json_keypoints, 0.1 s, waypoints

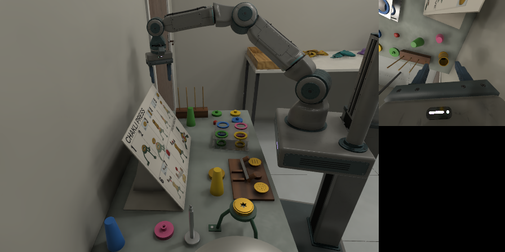R 695 -10 247, 0 0 -100, 82 57 0, 66. Base. Camera 291 984 607, 24 -83 -50, -97 -25 -4
{"arm": {"points": [694.9, -9.0, 366.8, 660.0, -34.2, 246.8, 730.4, 15.0, 246.8]}, "base": [0.0, 0.0, 0.000]}

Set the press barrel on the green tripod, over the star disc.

{"arm": {"points": [707.9, -24.8, 344.2, 673.0, -50.2, 224.3, 743.8, -1.7, 224.1]}, "base": [0.6, 0.0, 0.000]}
